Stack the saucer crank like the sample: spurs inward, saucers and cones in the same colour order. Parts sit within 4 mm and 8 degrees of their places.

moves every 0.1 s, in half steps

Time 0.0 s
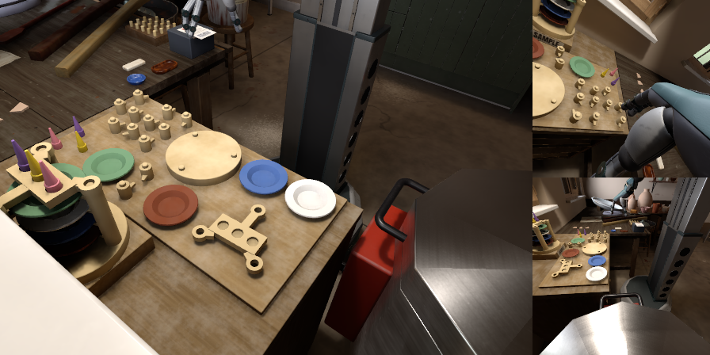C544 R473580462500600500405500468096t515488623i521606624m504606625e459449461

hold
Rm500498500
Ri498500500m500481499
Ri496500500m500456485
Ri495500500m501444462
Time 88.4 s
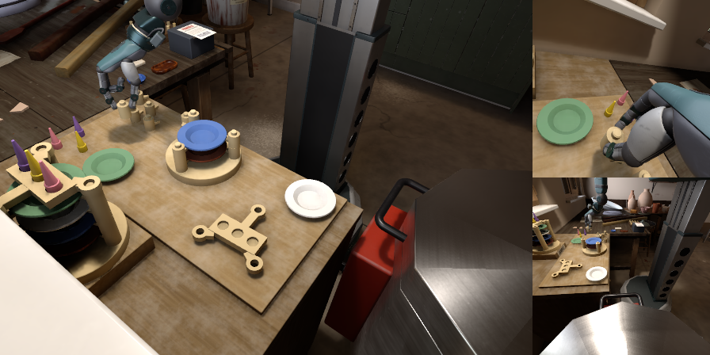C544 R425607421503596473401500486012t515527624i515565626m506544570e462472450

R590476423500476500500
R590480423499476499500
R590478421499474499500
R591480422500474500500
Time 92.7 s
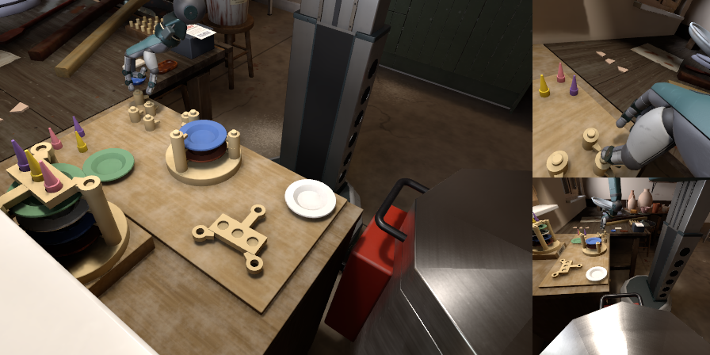C544 R424616454489591461404500527020t515522624i515571626m506543574e453482469

R500500503500500500500
hold
R494510487500498500500
R480528462500492500500
R475544453500490500500
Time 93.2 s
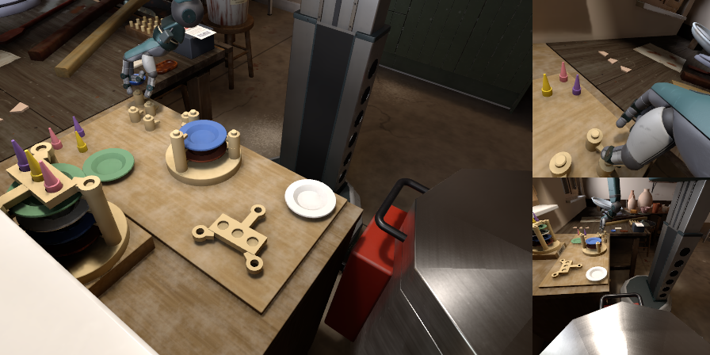C544 R422619451490591461403500525020t515522624i515571626m506543574e454484467

R481554463500492500500
R491544481
R498520494
R499504499
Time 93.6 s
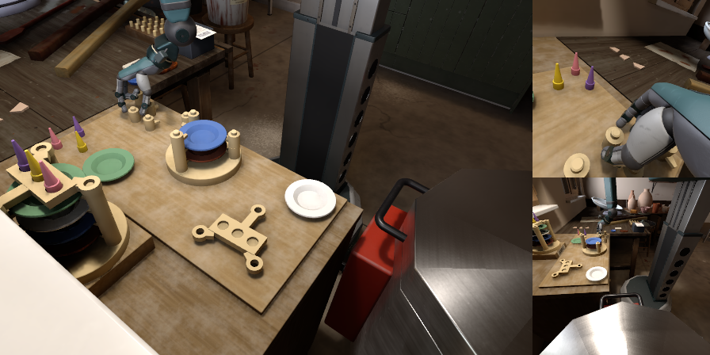C544 R419627446491591460402500521020t515522624i515571626m506543574e454493464

R500500500
Rt500506500i500493500
hold
Ri500493500
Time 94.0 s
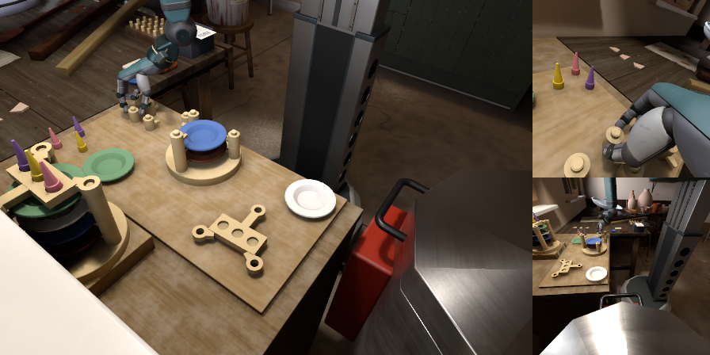C544 R419627446491591460402500522013t515526625i515566626m506543574e454493464

Rt500505500i500493500
Rt500501500i500496499
Rt500503499i500495498m500500499
Ri501496498m500500497
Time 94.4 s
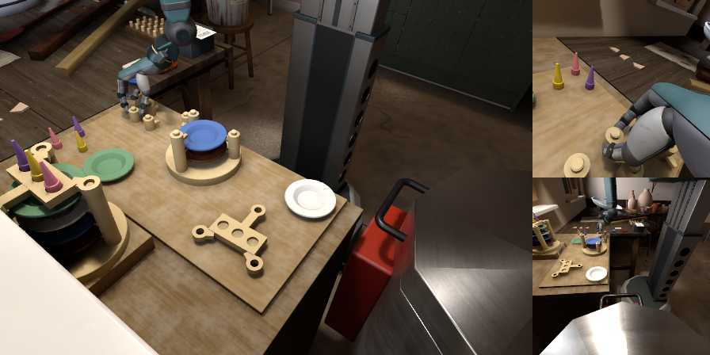C544 R419627446491591460402500522013t515526625i515563626m506543574e454493464

hold
Rm500500497
hold
hold
R497500497514486498500
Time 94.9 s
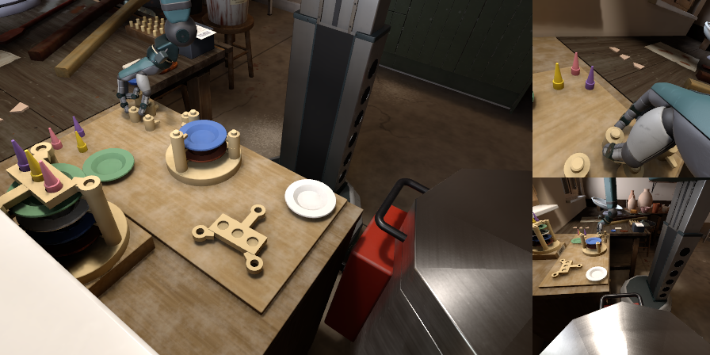C544 R419627446491591460402500522013t515526624i515564625m507544570e454493464

R498500494529470496500
R498500491537456497500
R498498491540450500500
R501498492541446504500
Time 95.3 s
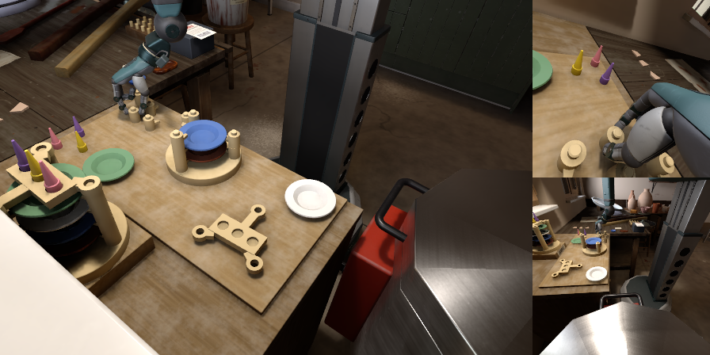C544 R419628445501598483400499493012t515526624i515564625m507544570e455489463

R502500493539444508500
R502500493539444511500
R503500492536444514500
R505500493530450516500
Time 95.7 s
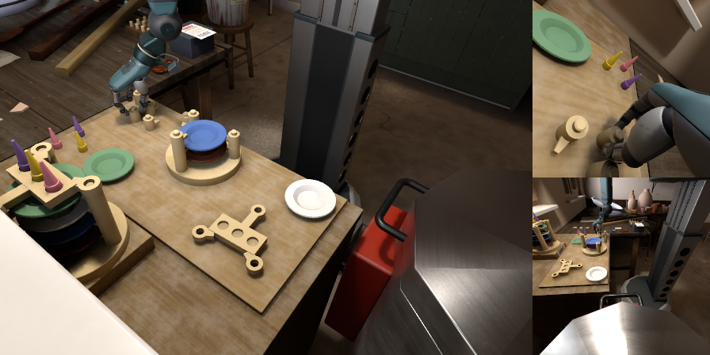C544 R419628445496600507409500458012t515526624i515564625m507544570e456487460

R506502495525460516500t500502500i500498500
R503502497515476511500t500501500i500499500
Rt500499500i500501500
Rt500497500i500503500
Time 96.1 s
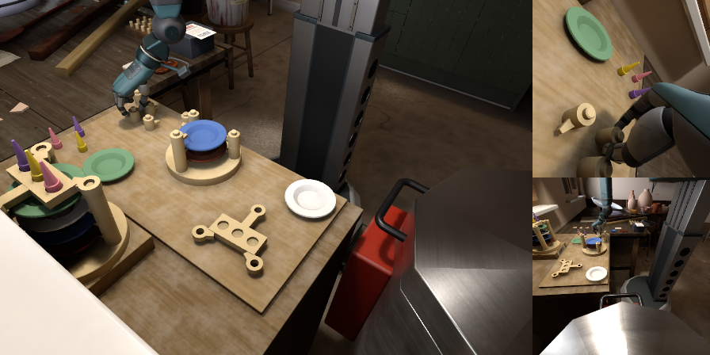C544 R419628445484597520422500437013t515526625i515564626m507544570e456488458

Rt500495500i500505500
hold
hold
Rt500498500
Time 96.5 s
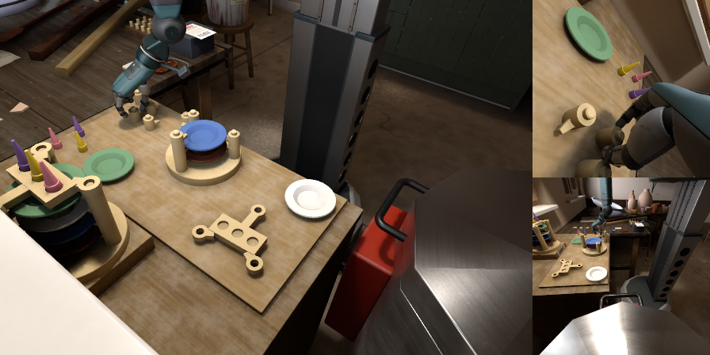C544 R419628445484597520422500437019t515522625i515569626m506544570e456488458

hold
hold
R500500500499504499500
R499498501486520491500t500501500i500501500m500500502
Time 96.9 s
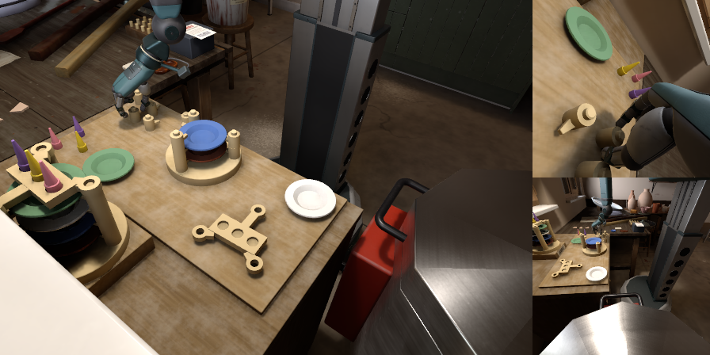C544 R419628445484597520422500438020t515521624i515569626m506543570e456488458

R496498504474542483500
R494498508463558482500m500500502
R496498511456568483500t500501500m500500502
R499500511451572487500m500500502
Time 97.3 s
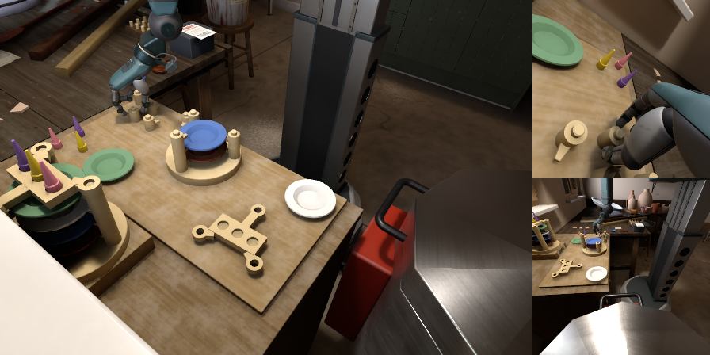C544 R419628445500600497404499472020t515522624i515570626m507543572e455488461

R502500511448570493500
R504502510452562500500
R505502509457548503500t500506500i500494500
R502502506474528504500
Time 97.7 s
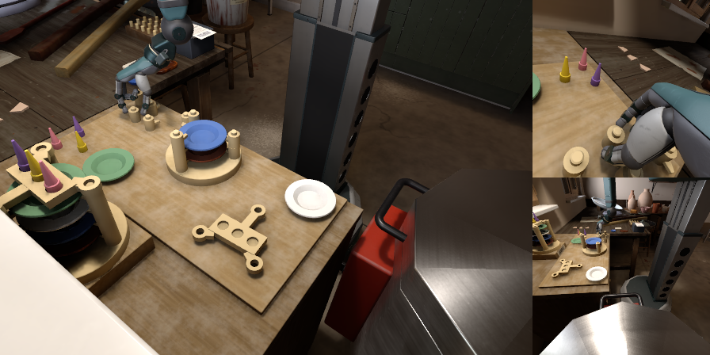C544 R420628446496594467401500513020t515523624i515570626m507543574e454492464

Ri500494500
R500500503499502501500t500505500i500493500
R500500500500500500500t500501499i500496499
R500500500t500503499i500496499m500500499
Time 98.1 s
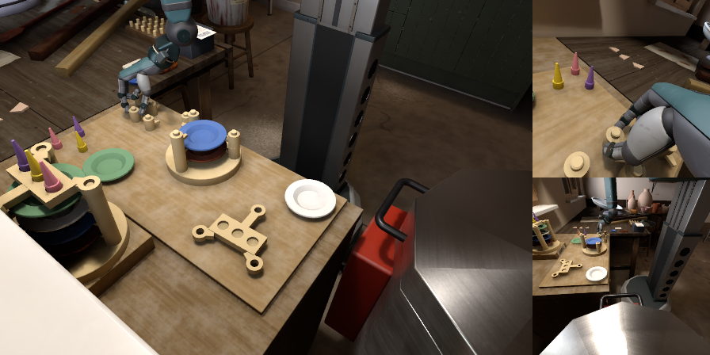C544 R420627446491591460402500522012t515527625i515565626m507543574e454493464

Rm500500498
Rm500500497
hold
hold
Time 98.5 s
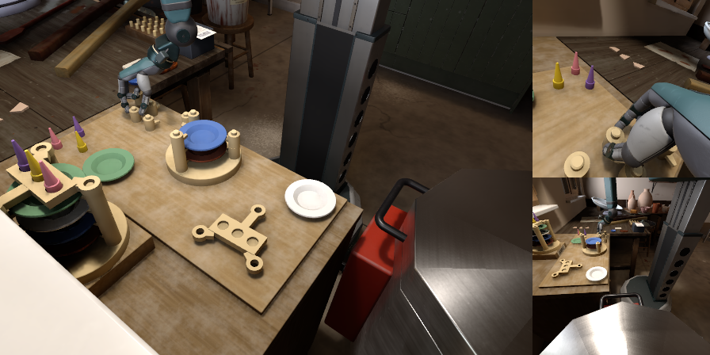C544 R420627446491591460402500522012t515527624i515564626m507544571e454493464

R499500499514486498500
R498500494527470497500
R498500491536458498500
R498500491540450500500
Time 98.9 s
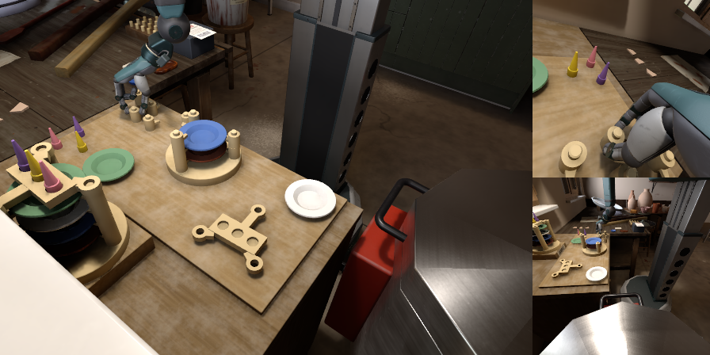C544 R419628446499598478400499498012t515527624i515564626m507543571e455490463

R499500493541446501500
R501500492539446505500
R503500492536444511500
R503500492534444515500
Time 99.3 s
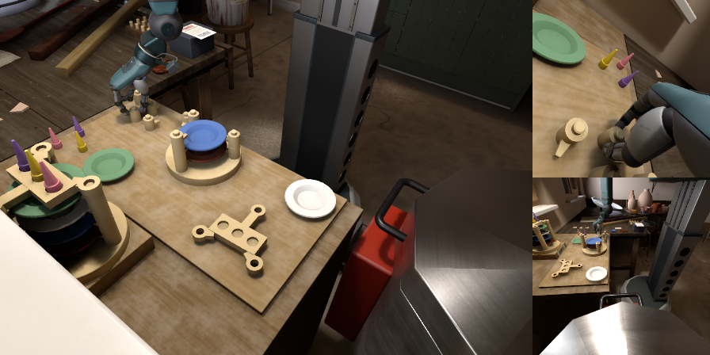C544 R420628445497600507409499459012t515527624i515564626m507543571e455487461

R505502493532450515500
R504502496523462514500
R501500499505490503500
R499500501489518494500
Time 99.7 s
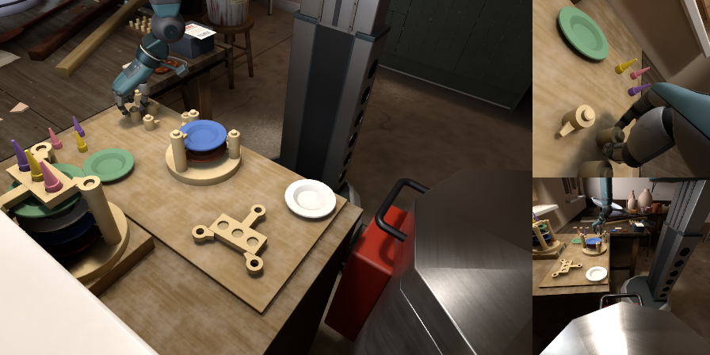C544 R420628445488598517419500442012t515527624i515564626m507543571e456488459

R497500503479530489500
R498494504479530489500
R499470501488520492500
R503442497
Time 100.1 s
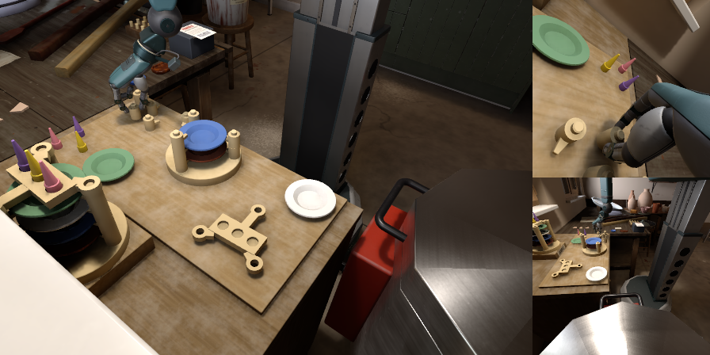C544 R420624445497600507409500459012t515527624i515564626m507543571e456485460

R519412488500496500500
R540396478500492500500
R563406463500486500500
R585428449500480500500
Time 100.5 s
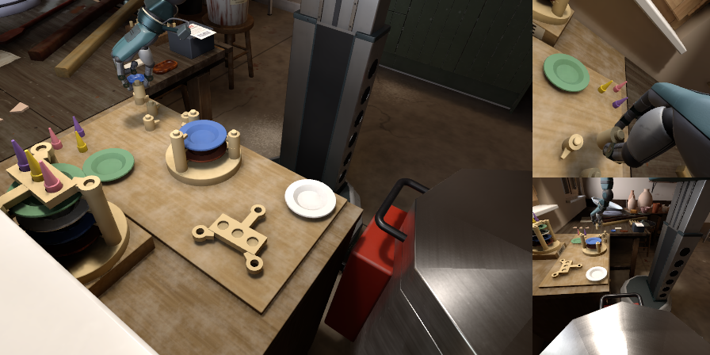C544 R430604439496600506412499452012t515527624i515564626m507543571e460466457

R600456438501476499500
R608480434501472499500
R612494433500470500500
R613498432499470499500
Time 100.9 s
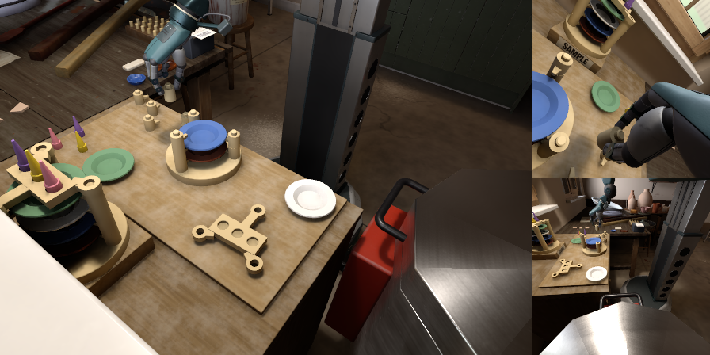C544 R449600428495600506422500438012t515527624i515564626m507543571e469459444

R614500429499468499500
R614500429500464500500
R615500431500464500500
R612502433499464499500
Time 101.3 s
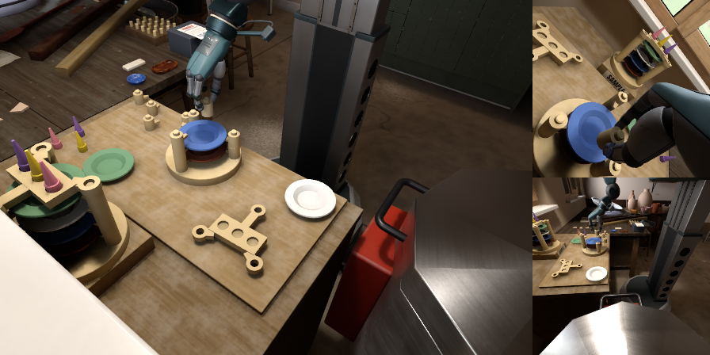C544 R475600413494600504442500418012t515527624i515564626m507543571e482460429

R594506443499470499500
R569510458499478499500
R538508477499488499500
R515504490
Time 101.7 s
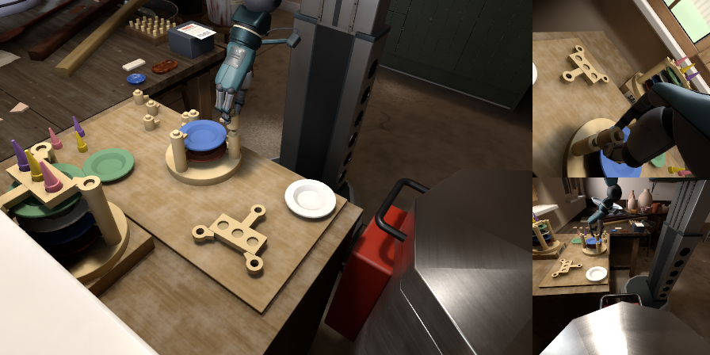C544 R487601406493600503454500411012t515527624i515564626m507543571e492461420

hold
R501500499
R503502500500498500500
R503512500501494501500
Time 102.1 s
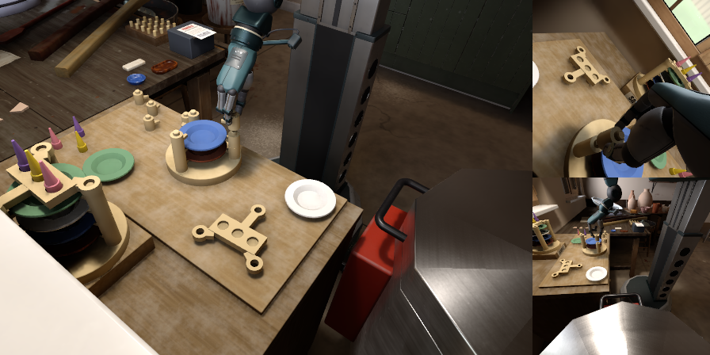C544 R487602406493600503455500411012t515527624i515564626m507543571e493462420

R503522500502492506500
R500524500501494504500
R500520500
hold
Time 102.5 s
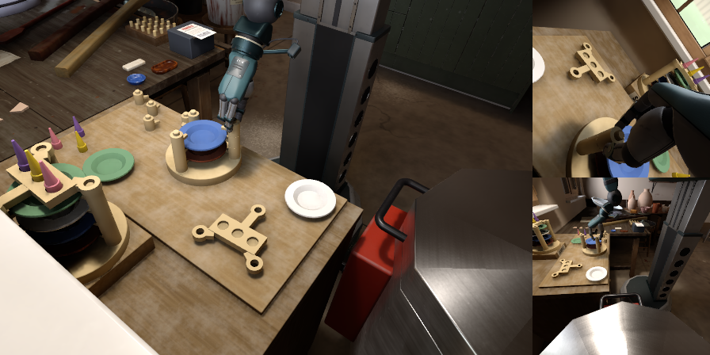C544 R487606406491600504458500409012t515527624i515564626m507543571e492466418

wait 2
R500502500
Rt500502499m500500499
Rt500501500i500499500
Rt500499500i500501500m500500501
Rt500497500i500504500m500500501
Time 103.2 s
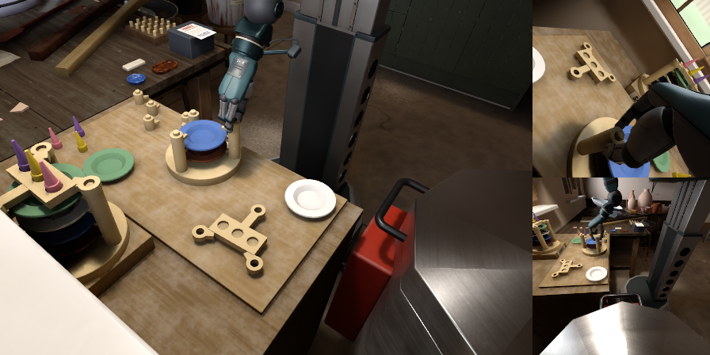C544 R487606406491600504458499409014t515526624i515565626m507544571e492467418

Rt500495500i500505500
hold
Rt500499500i500504500m500500501
Rm500500502
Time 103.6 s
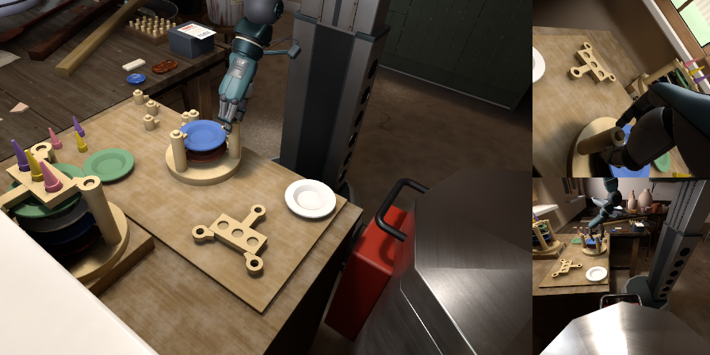C544 R487606406491600504458500409020t515522624i515570626m507544572e492467418

R497496500t501500500
R491480505501500501500m500500502
R479466513503502503500
R449480529504506507500
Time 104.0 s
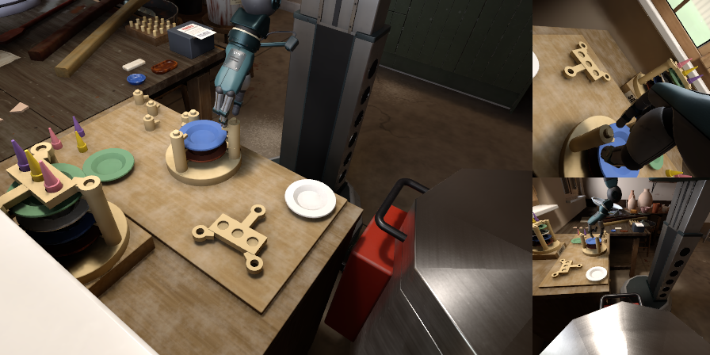C544 R484602407489599505457500410020t516522624i515571626m507543574e491463420

R421502543505508512500
R405516552506510513500
R402520555508510515500
R403520556509510513500
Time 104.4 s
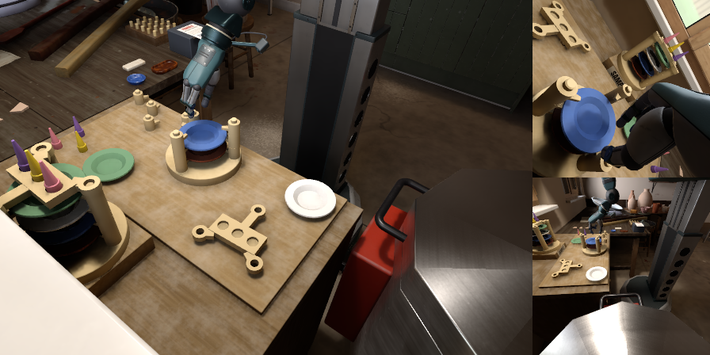C544 R464605418480597511450499413020t516522624i515571626m507543574e479465429

R402520555509510513500
R400520556509508513500
R400520556509508516500
R403522556509508513500
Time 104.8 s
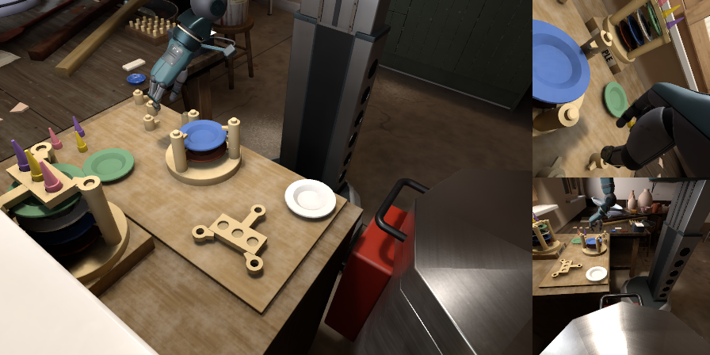C544 R443610429472594518445500416020t516522624i515571626m507543574e467470441

R407524552509506513500
R431530540506504510500
R459534526504502507500
R479524513
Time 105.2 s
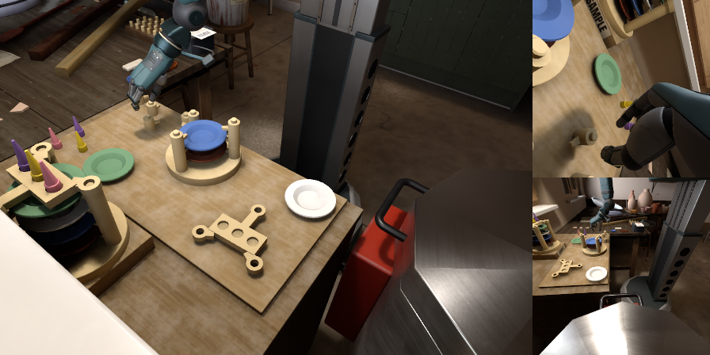C544 R431616437467591523443500418020t516522624i515571626m507543574e461477449

hold
hold
hold
R504524499
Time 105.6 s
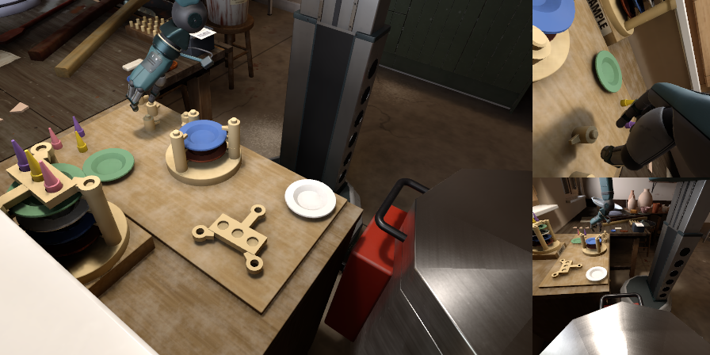C544 R430617437466591523443500418020t516522624i515571626m507543574e461478450

R507548496
R506554495
R503544497
R501526499
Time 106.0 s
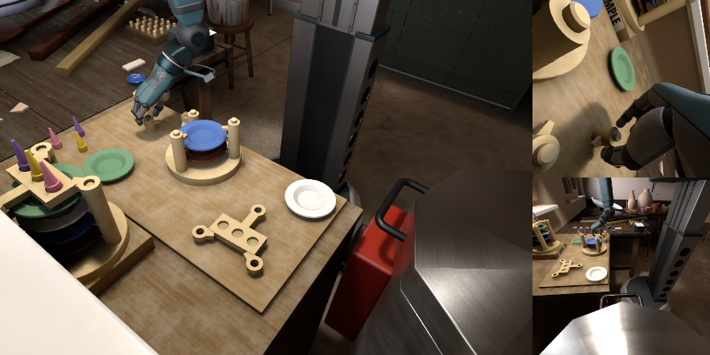C544 R431627436467591523443500418020t516522624i515571626m507543574e460488449

R501510499
hold
Rt500505500i500493499
hold
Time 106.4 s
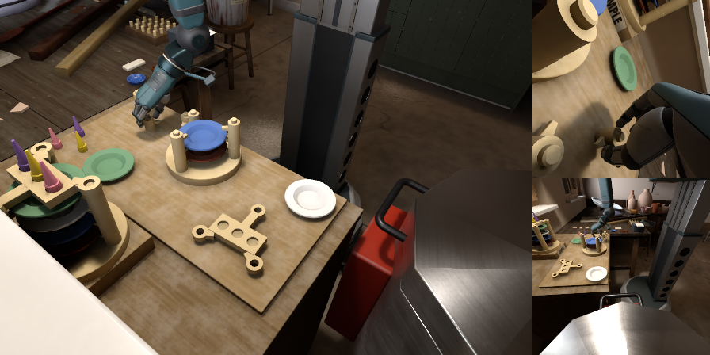C544 R431628436467591523443500418017t516524624i515568626m507543574e460490449

hold
Rt499504500i500495500
Rt499499500i500501500
Rt500502500i500498500m499500499
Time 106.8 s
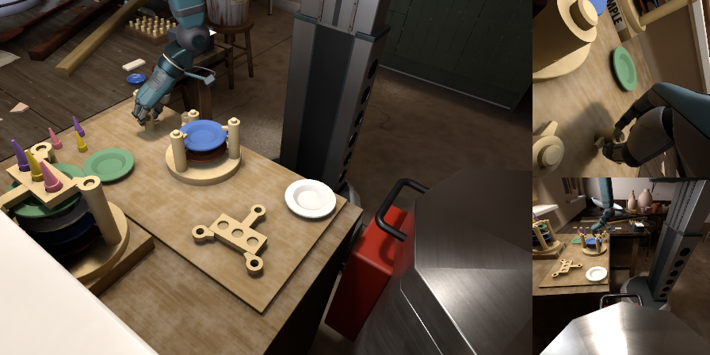C544 R431627436467591523443500418013t515526625i515565626m507543574e460490449

Rm500500498
Rt500504499i500496499m500500497
Rm500500497
Rt500504499
hold
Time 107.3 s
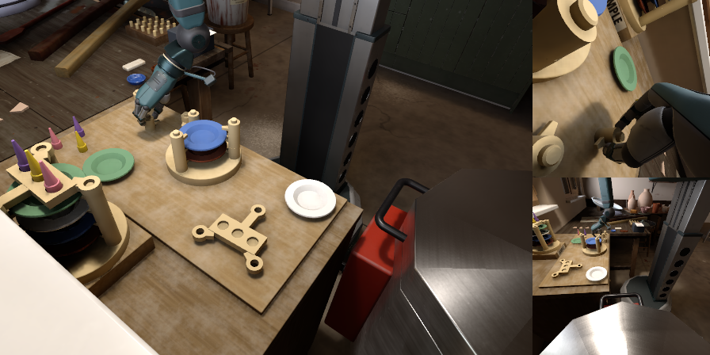C544 R431627436467591523443500418012t515527624i515564625m506544571e460490449

R499500501499502499500m500500499
R496500501494514490500
R494500502484530479500
R494500502475544474500
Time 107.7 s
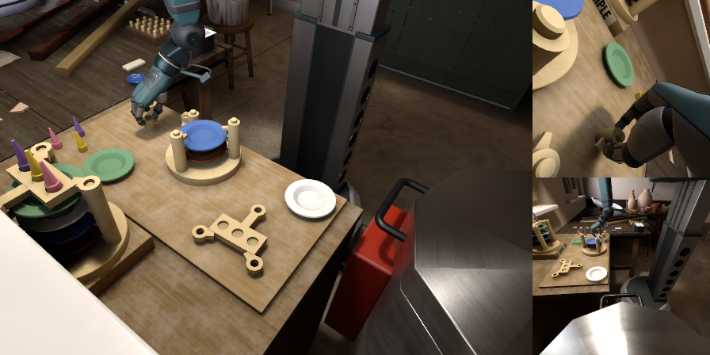C544 R431628436479596519432500427012t515527624i515564625m507544570e460488450

R493498504471552473500
R494498505468556475500
R495500507466558479500
R497502508464558484500
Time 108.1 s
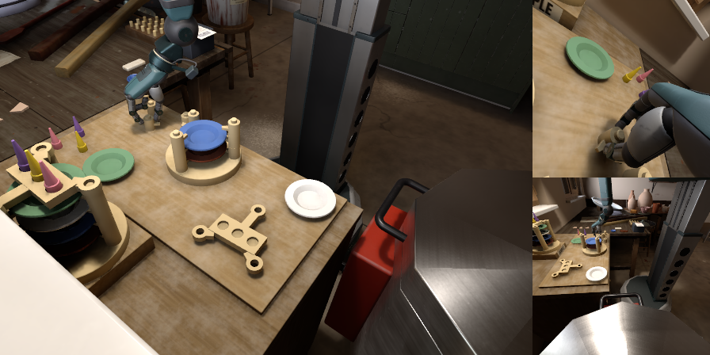C544 R431628437500600499408500461012t514527624i515564625m507544570e459487453

R497502508461558486500
R499502508460556490500
R501502510458554495500
R502502509460548498500
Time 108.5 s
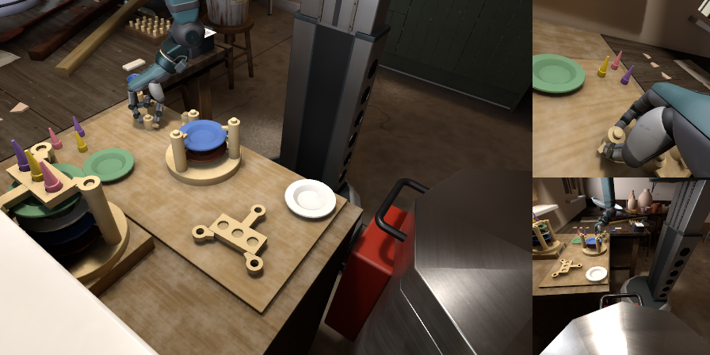C544 R431628437500595469400500500012t515527624i515564625m507544570e457490455

R504502507466538501500t501503500i500498500
R502502506479522503500t500501500i500499500
Rt500499500i500501500
Rt500496500i500503500
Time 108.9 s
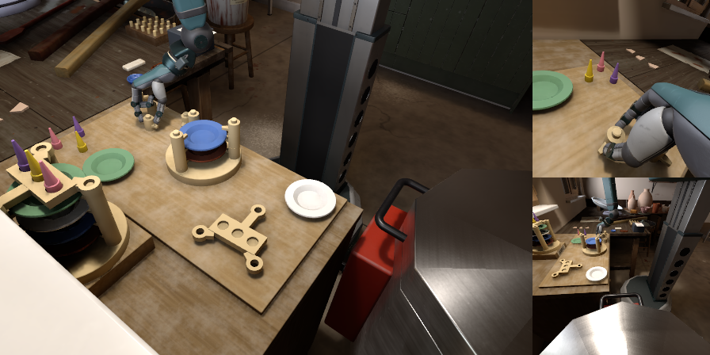C544 R431628437494590458401500514013t515526624i515566625m507544570e457494456

Rt500496500i500504500
hold
Ri500503500m500500502
hold
R499500499503498500500m500500502
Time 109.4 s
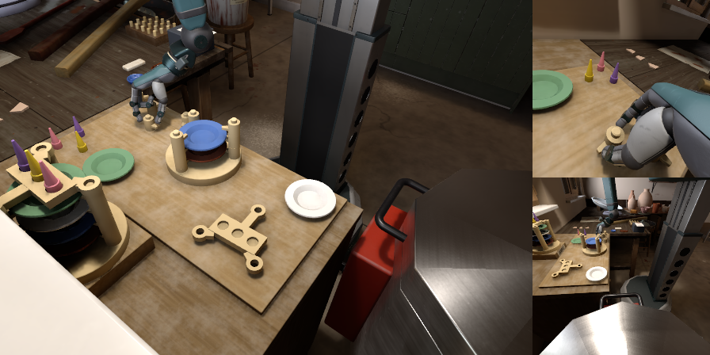C544 R431628437494591458401500514019t515523624i515570625m507544571e457494456

R499498496517482498500m500500502
R496496493534464499500m500500502
R498496491545446503500
R501498489551436506500
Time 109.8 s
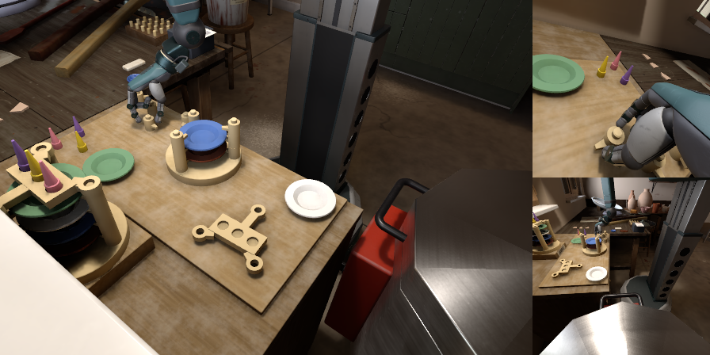C544 R431628437501597477401499490019t515523624i515570625m507543573e457489455

R502498490550432512500m500500501
R504498489547430517500
R505498490542430524500
R509500492539432529500
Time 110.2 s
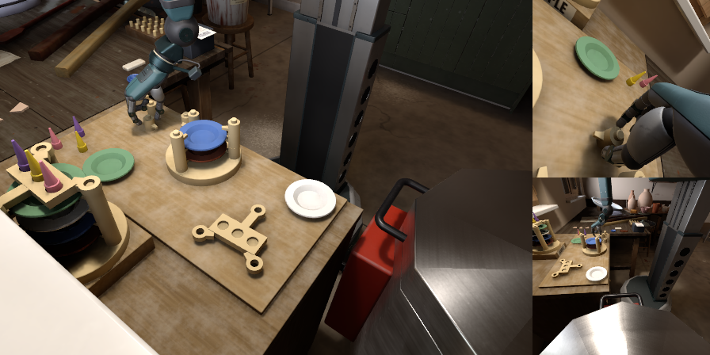C544 R431627436492599511418499443019t515523624i515570625m507543574e459487452

R510502496535440531500
R509502495528452529500t501505500i500495500
R506502498516472518500
R503502500507490507500t500505500i500495500
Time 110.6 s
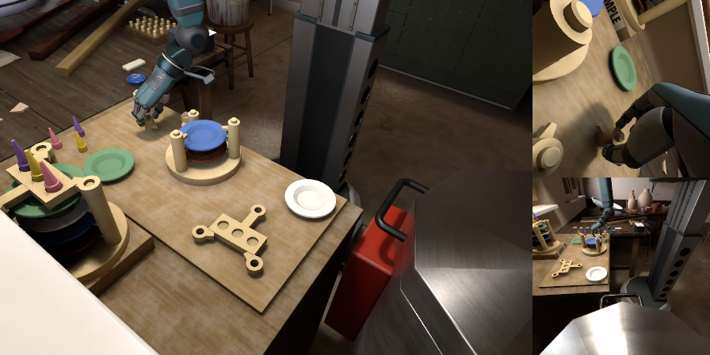C544 R431627436467592523443500418015t515526624i515567626m507543574e460489449

R500502500501498501500t500505500i500495500
Rt500501500i500499500
Rt500502499i500497499m500500499
Rm500500497
R500500500t501504499i501495499
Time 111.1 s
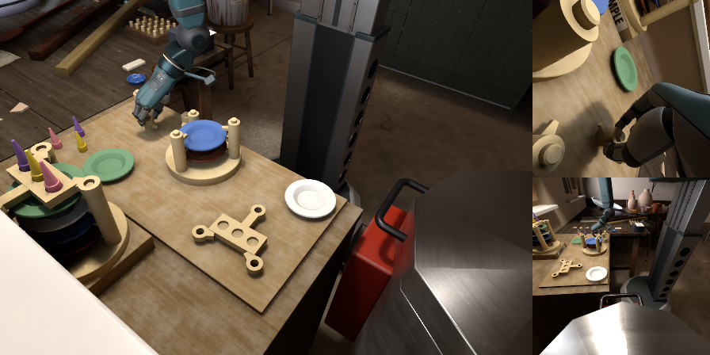C544 R431628436466591523444500417012t515527624i515565625m507544572e460490449

Rm500500497
hold
hold
R499500501492514491500
R496500501483530481500
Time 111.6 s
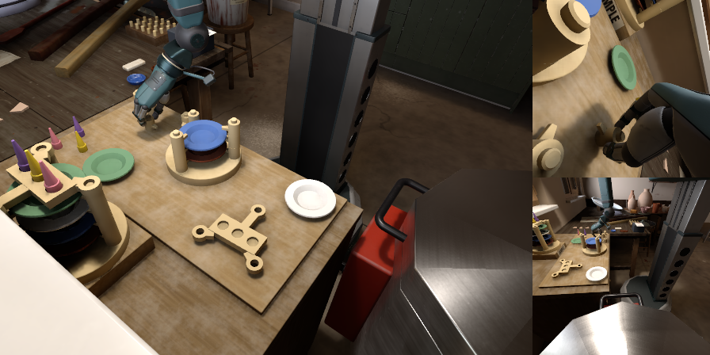C544 R431628436472594522438500421012t515527624i516565625m507544570e460489449

R493500504476542473500
R493500504473550473500
R494500505468554475500
R494500505466554479500
